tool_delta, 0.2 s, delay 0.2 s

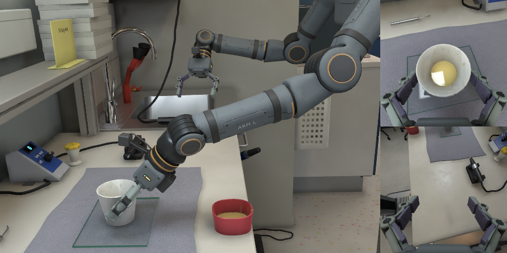R 2 311 1323, -19 73 -65, -96 0 28, 106. L -172 420 786, -67 73 15, 23 0 97, 106. Camera 462, -1 30 95, 100 5 0

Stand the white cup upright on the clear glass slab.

R500500500 L499500429500500500500
